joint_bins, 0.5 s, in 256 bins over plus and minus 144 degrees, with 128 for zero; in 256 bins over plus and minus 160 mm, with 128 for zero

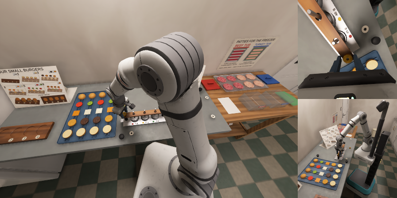R joints -62 24 115 0 40 159, 283 415 99, 1 0 -100, -99 11 -1, 38. Torso joints 539. Base. Head 15 52. Camera -3 169 684, 60 16 -78, 25 -97 0

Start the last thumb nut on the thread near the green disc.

129 124 129 129 131 122 111 128 128 128 128 128 128
